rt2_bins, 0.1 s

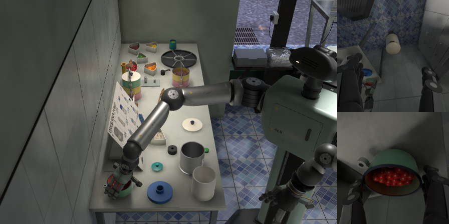R 599 -553 845, -2 -39 -92, 97 21 -11, 126, tips 0 -75 145, 23 74 147, 0 74 147, -23 74 147. L 464 99 1068, 27 -28 -92, 86 51 10, 126, tips 0 76 145, 23 -74 147, 0 -74 146, -23 -74 147. Base. Camera 1235 314 2086, -59 -52 -62, -67 74 1

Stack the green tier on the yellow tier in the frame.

0 128 128 128 128 128 128 0 128 130 128 128 126 128 128 126 128 128 126 128 128 128 128 128 128 128 0 128 128 128 128 128 128 128 128 128 128 128 128 128 128 128
